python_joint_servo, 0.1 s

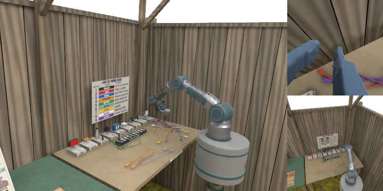R joints 20 64 68 -68 63 -17, 631 -442 965, -19 -82 -55, -70 50 -51, 34. Torso joints 257. Base. Camera -196 1503 1619, 48 -85 -23, -87 -50 5
arm.servo_j([0.354, 1.115, 1.195, -1.194, 1.105, -0.296])
arm.gripper.move(0.034)
torso.move(0.257)
base.move(0.000, 0.000, 0.000)

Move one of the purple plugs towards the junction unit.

arm.servo_j([0.346, 1.115, 1.274, -1.340, 1.075, -0.296])
